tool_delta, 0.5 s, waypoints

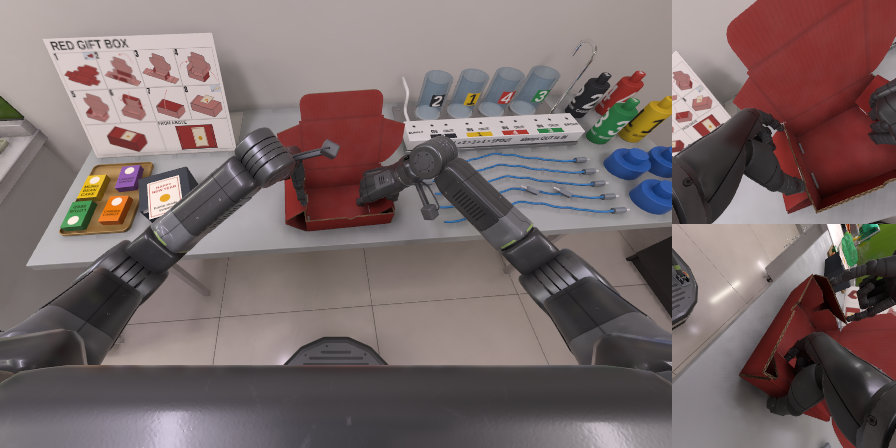R 103 574 424, 10 94 32, -99 12 -7, 43, tips 14 5 124, 14 82 125, 6 44 72, -10 40 65, -21 40 58. L -82 493 419, 14 99 3, 13 1 -99, 58, tips 15 4 124, 16 -96 126, 6 -43 74, -10 -40 66, -21 -40 59. Base. Head 0 58. Camera 1455, 0 85 53, 100 0 0

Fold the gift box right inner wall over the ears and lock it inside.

R505501508502501499497t501504501i501502500m500500501l500500500 L498500504500499500496t502496500i499500500m500500500r500500500l499500499 B500500500
